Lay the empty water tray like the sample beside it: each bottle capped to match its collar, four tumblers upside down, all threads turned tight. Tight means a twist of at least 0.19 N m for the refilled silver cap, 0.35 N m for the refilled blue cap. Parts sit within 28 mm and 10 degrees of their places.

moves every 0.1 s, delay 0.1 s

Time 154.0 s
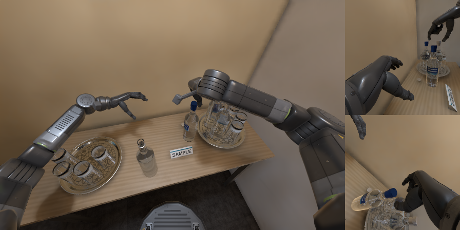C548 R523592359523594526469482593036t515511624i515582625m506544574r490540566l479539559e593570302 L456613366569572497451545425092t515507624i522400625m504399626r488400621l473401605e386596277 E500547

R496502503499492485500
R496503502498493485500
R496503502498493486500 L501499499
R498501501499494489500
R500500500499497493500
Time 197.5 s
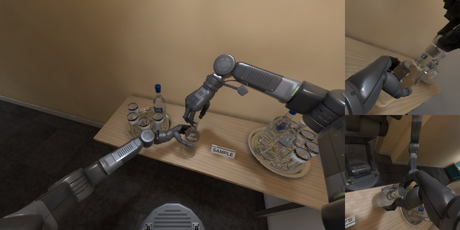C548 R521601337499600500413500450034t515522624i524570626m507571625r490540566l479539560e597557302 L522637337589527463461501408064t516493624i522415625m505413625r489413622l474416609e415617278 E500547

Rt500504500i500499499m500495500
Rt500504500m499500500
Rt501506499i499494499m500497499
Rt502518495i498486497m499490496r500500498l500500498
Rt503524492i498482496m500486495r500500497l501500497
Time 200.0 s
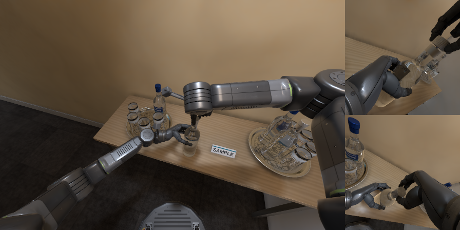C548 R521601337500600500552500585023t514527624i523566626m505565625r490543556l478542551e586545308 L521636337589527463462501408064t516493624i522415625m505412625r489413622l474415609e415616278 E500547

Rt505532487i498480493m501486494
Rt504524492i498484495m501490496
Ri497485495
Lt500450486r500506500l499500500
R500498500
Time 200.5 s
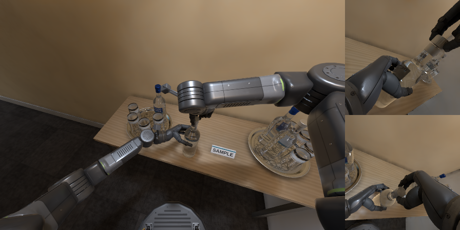C548 R521602337500600500561500579024t514527624i524566626m507565625r490543556l478542551e584544309 L521637337589527463462501408064t519493624i522414625m505413625r488413622l473416610e415617277 E500547

hold
Lt499450486l501500500
Lt498450486l500501500
hold
hold
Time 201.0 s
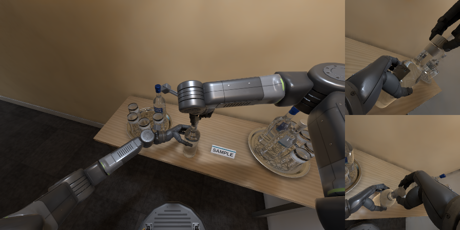C548 R521602337500600500561500579024t514527624i524566626m507565625r490543556l478542551e584544309 L522637337589527463461501408064t519493624i522414625m505413625r488413622l473416610e415617277 E500547

Rt503517495i498489497m500493497
Rt501505499i500497499m500498499
Rt500499500i500501500m500501500 Lt497450486
Rt500499500i500501500m500501500
Rt500499500i499502500m500502500
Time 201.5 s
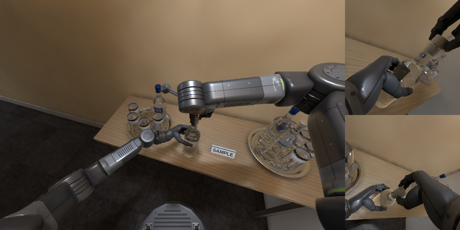C548 R521602337500600500561500579026t514525624i524568626m507566626r490543556l478542551e584544309 L522637337589527463461501408064t518493624i522414625m505413625r488413622l473416610e415617277 E500547

Rt500498500i500502500m500502500
Rt500495500i500505500m500506500r500499502l500499501 Lt496450486l501501500
Rt501492500i500508500m500508500r500498504l500498503
Rt501494500i500506500r500497505l501498506
R500500500i500503499r500499506l500499504
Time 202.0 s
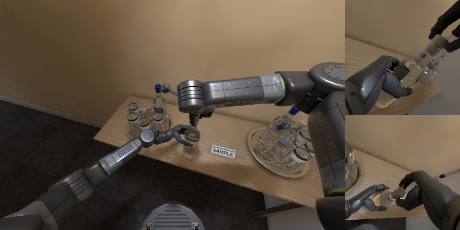C548 R521601337500600501561500579038t514520624i524573626m507573626r490542558l478541552e584544309 L522637337589527463461501408064t518493624i522415625m505413625r488413622l473416610e415617277 E500547

Rl500500502
Rr500500504l500500502 Lt495450486r501506500
Rr500500502
Rr500500502e500493499
R501501500500497500500l501500501e501488498 Le500502499
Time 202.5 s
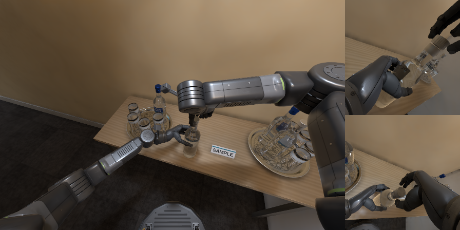C548 R521601337500600500561500579044t515517624i524576625m507576626r490540565l478540558e584544309 L522637337589527463461501408064t518493624i522415625m505413625r489413622l473416609e415617277 E500547

R501501500500485500500e511487493
R500499501500472500500l500500501 Lt502450486r499506500l499501500
R501501501499461500500
R501499501500453500500l500499501
R501500500500449500500
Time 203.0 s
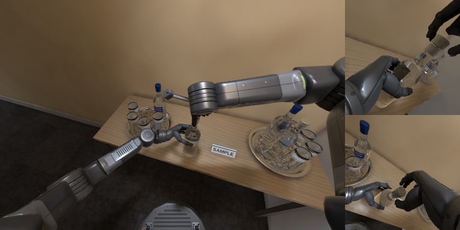C548 R521600337500600500528500596045t515517624i524576625m507576626r490541566l478540559e592538304 L522636337589527463461501408064t519493624i522414625m505413625r488413622l473416609e415617278 E500547

R501500500500450500500 Lt499450486r500506500l500502500
R500499501500453501500e531503475
R500499501500456501500
R500499501500459501500
R499500501500462501500
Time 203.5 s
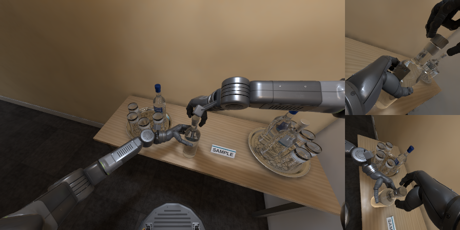C548 R521601337501600500443500582045t515517624i524576625m507576626r490541566l478539560e609541291 L522637337589527463461501408064t520493624i522414625m505413625r488414622l473418609e415617278 E500547

R499499502500463501500 Lt497450486r500506500
R499499502500463500500e498515504
R500500501500463500500e496528507
R500501500500460500500e489533512 Lt496450486
R500501500500455500500
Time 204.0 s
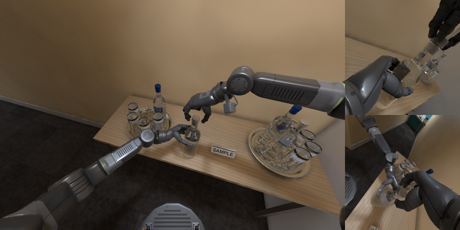C548 R521601337500600500404500527045t515517624i524576625m507576626r490541566l478539560e610548291 L522636337589527463462501408064t520493624i522414625m505413625r488414622l473418609e415617278 E500547

R499499501500453500500
R498500500500458500500
R498499500500468500500 Lt494450486
R500500500500483500500
hold
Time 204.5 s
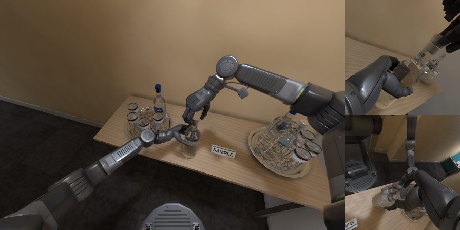C548 R521601337500600500411500454045t515517624i524576625m507576626r490541566l478539560e598557301 L522637337589527463461501408064t520493624i522414625m505413625r488414622l473418609e415617277 E500547

hold
hold
hold
hold
R500500502 Lt494450486r501506499
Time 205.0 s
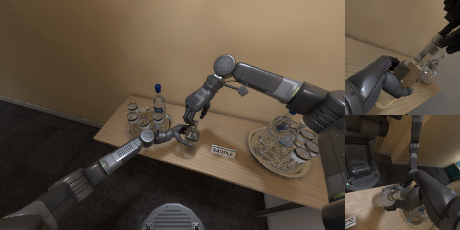C548 R521601337500600500413500450045t515517624i524576625m507576626r490541566l478539560e597557302 L522637337589527463461501408064t519493624i522414625m505413625r488414622l473418609e415617277 E500547

R500501502
hold
hold
hold
R499499502t500504500i500497500m500495499
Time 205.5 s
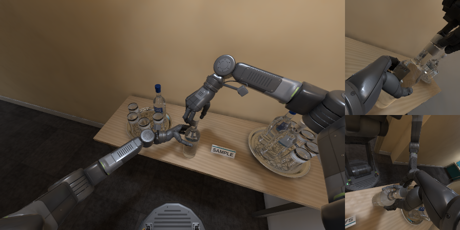C548 R522602337500600500413500450045t515517624i524576625m507576626r490541566l478539560e597557302 L522637337589527463461501408064t519493624i522414625m505413625r489414621l473417609e415617277 E500547

R498499503t500505500i500496500 Lt493450486
R499499503t500505500i500496500m500495500
Rt500504500i500496500m500496500
Rt500504500i500496500m500496500
Rt500504500i500496500m500495500
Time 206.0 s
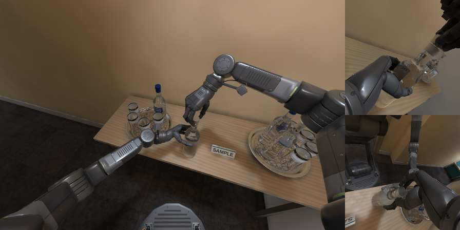C548 R521602338500600500413500450034t515522624i524572625m507570625r490541566l478539560e597557302 L522637337589526463461501408064t518493624i522415625m505413625r489413621l473417609e415617277 E500547

Rt500504500i500496500m500495500
Rt500504500i500496500m500501500
Rt500505499i499498500m500497499
Rt501519495i498492498m499490497r500500498l501501498
Rt503530489i498485496m499484494r500500497
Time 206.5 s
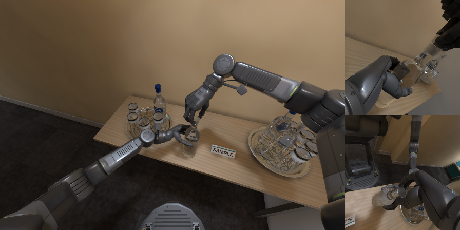C548 R521601338500600500413500450027t515526625i524569626m507568625r490541566l478539560e597557302 L522637337589527463461501408064t517493624i522415625m505413625r489413621l473417609e415617278 E500547

R500500501500502500500t502524492i499487496m499488495l501500497
R500500501500513500500t503525491i498485496m500487495r500500497l500500497
R500500500500526500500t503525491m500487495r500500497e519496487
R501500500500539500500t503526491r500500497l500500498
R501500500500547500500t504530489i498483495m499485494r500500497l501501498
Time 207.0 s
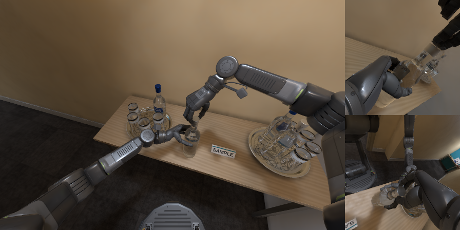C548 R521602338500600500405500468023t515528624i524568625m506565625r490540561l479540555e601556299 L522637337589527463461501408064t517493624i522415625m505413625r489413621l473417609e415617277 E500547

R500500500500547500500t504531487i498482494m499484493l501501498e522486481
R499500501500543500500t505534485i497481493m499483492r500501497l500501498
R499499501500541500500m500484493l500500498
R499499501500541500500l500501498e504498496
R499499501500541500500r499501499l500501499e499516501
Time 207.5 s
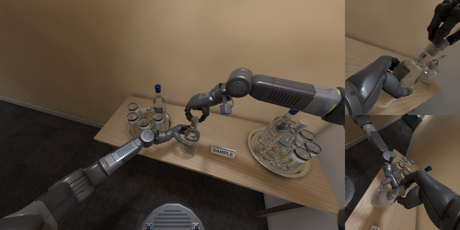C548 R521602338501600500411501546022t514528624i524567625m505564625r490541557l479541552e611550291 L522637337589527463461501408064t517493624i522415625m505413625r489413621l472417609e415617278 E500547

R499500501500545500500e491527508
R499499502500548500500
R498499502500544501500r500501499
R498499502501537500500
R499499502500523500500
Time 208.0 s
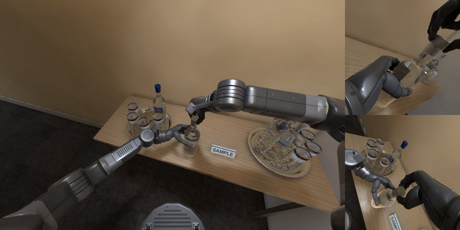C548 R521602338499600500471500596022t514528624i524567625m506564625r490542556l478542551e605557295 L521637337589526463462501408064t517493624i522414625m505413625r489413621l472417609e415617278 E500547

hold
R500499501500502499500
hold
hold
hold
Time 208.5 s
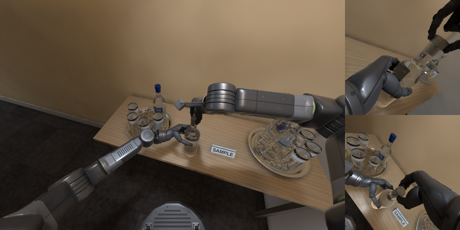C548 R521602338500600500491500600022t514528624i524567625m506565625r490543556l478542551e601558299 L522637337589526463462501408064t517493624i522414625m505413625r489413621l472417609e415617278 E500547

R498499502t507536484i497479493m499482492
R498499502500504500500t507537483
R499499501500509500500i497479492
R499499501500514500500i497478492
R499499501500517500500
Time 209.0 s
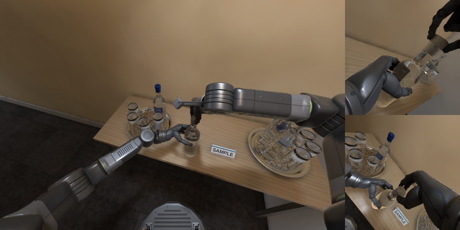C548 R521602338500600500497500600022t514529624i523568625m504564625r490543556l478542551e600558300 L522637337589526463462501408064t517493624i522414625m505412625r489413621l472417609e415617278 E500547

R499499501500518500500 Lt496451486m500515497r500507500l500503500
R500499501500518500500e486498509
R500499502500518500500
R500499501500518499500e483493510 Ll501500500
R500499501500519499500t511536484i497480493e483488510
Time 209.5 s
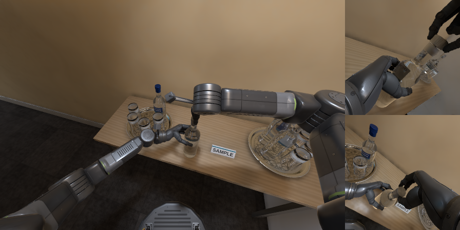C548 R521602338499600500527500596022t510529624i523566625m504564625r490543556l478542551e593558304 L522637337589526463461501408064t517493624i522414625m505412625r488413621l472417609e415617278 E500547

R500499501500519500500e483485509
R500499501500516500500t514535485i498482493m501483492e487484507 Lr501507500l500502501
R501499501500512499500e490485505
R501499501500508499500t516533486i497484494m501484492
Rt517533487
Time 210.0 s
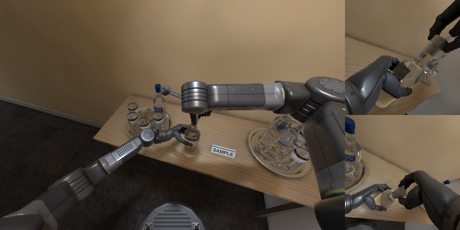C548 R521602338500600500553500585021t508528623i525565625m506565625r490543556l478542551e586551308 L522637337589526462461500408064t517493624i522414625m505412625r489413621l473417609e415617278 E500547

Rt517532487m499484493
R500499501t518533487
Rt518533486
R500499501500503500500e499495501
R500499501500505500500t517535485i497483493m499483492e495493502
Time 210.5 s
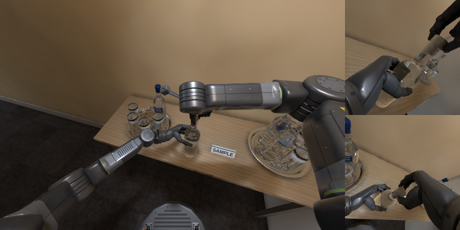C548 R521602338500600500555500584022t510528624i524566625m507565625r490543556l478542551e585551309 L522637337589526462461500408064t517493624i522414625m505412625r489413621l473417610e415617278 E500547

R500499501500506500500e495491502
R500499501500506500500t518536484i497482493
hold
Rt518537483i497481493m498482492
hold
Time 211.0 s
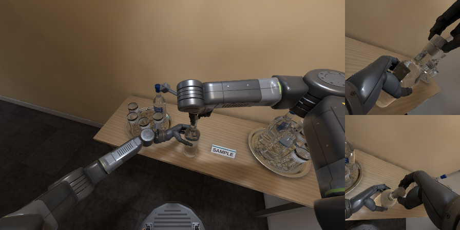C548 R521601338500600500560500580022t511528624i524566625m507565625r490543556l478542551e583547309 L522636337589526462461500408064t517493624i522414625m505412625r489413621l473417610e415617278 E500547

Rt518538483i496480493
Rt518537483 Lt497462492i499520498m499512498r500505500l500501500
Lt498487500i500507500m500504500r500502500
Lt500501500i500499500m500499500r500499500l500499500
Rt517536484i496480493m499484493 Lt499501500m500499500
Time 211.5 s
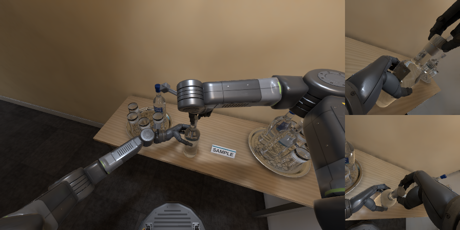C548 R521601338500600500560500580022t513528624i524566625m506564625r490543556l478542551e583547309 L522636337589526462461500408065t518493624i523414625m505412625r489413622l473417609e415617278 E500547

Lt499501500i499499500m500498500r500498500l500498500
Rt504534485m500491495 Lt500501500i500498500m500497500r500497500
Rt492524492i500479493m501503502r500501499l500500499 Lt500505500i500494500m500494500r500494500l500493499
Rt489521493m501508505 Lt499510500i499490500m499490500r499489500l500489497
Rt487519494i500478493m501508504 Lt498511500i499490501m499488500r499488500l500488496
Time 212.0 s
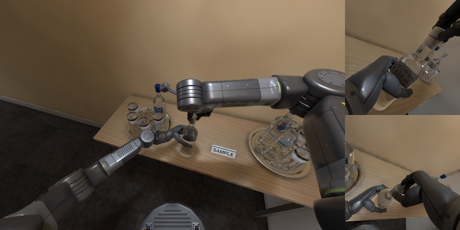C548 R521601338500600500561500579014t532532623i521570626m505552620r490543556l478542551e583547309 L521638336589527463461500408072t517497624i522410625m506408625r489409622l472412609e415617277 E500547

Rt489521493m501505502 Lt498507500i499493500m499493500r499493500
R500500500t492522492m500502501 Lt499502500i500499500m499499500r499499500
Rt494524490i497477492m501500500 Lt500499500i500501499m499503500r500502500
Rt494526489i496476492m501499500 Li500499499r500502500
R500500499500500500500t495529488i496475491m501497499 Li500497498
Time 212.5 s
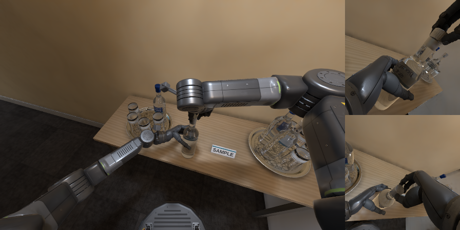C548 R521601338500600500561500579019t523530624i525570626m505557623r490543555l478542550e583547309 L521638337589527463462500408090t515507624i521403627m504399625r488399622l473402606e415617277 E500547

R500499499t495531487i496474491e499497500 Li500496497
R500496499t495531486e501490499 Li500496496
R500493499500498500500e501486498 Li500497497e501500500
R500493500501488500500e510485495 Li500499500
R500494499501475501500t500530487i495474490m500493497e520489489
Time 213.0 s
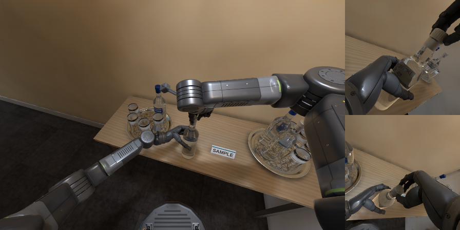C548 R521602338500600499560500580019t517531623i525570626m506559624r490543555l478542550e583545309 L521639337589527463462500408090t516506624i521400624m504401625r488400622l473402606e415617276 E500547

R500494499501463501500e533495483
R500495498500455501500t502528488m500493497e540505478 Li500501501
R500494499500452501500t502527489i498476492m501494498
R500495499501452501500
R499495499501453501500 Li500501500
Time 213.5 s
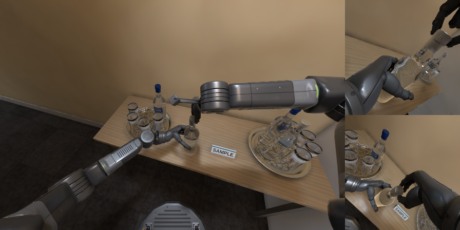C548 R521601338500600499496501600018t513531623i523568625m506560624r490543555l478542550e599544299 L521639336589527463462500408090t516506624i521400625m504401625r488400622l473402606e415617276 E500547

R499495499500453500500t505526490i497479493m500496499e524500479 Le501501500
R499495500500455500500t505525491i496481493e515498484
R499495499500459501500t506524491m500497498
R499495499500461501500t506522492i496482494m500498499
R499495500500462501500
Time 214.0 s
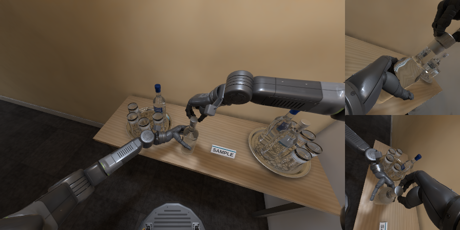C548 R521601338501600500424500565018t512530624i524568625m507560624r490543555l478542550e610545290 L521639336589527463462500408090t516506624i521401625m504401625r488400622l473402606e415617276 E500547

R498495500500461500500t505523491e492523509
R498496499500464500500t505524491i498481493e488525512
R499496498500468500500m500497499
R499498498500480500500t505528489i498476492m499493498
R499502498t505529489
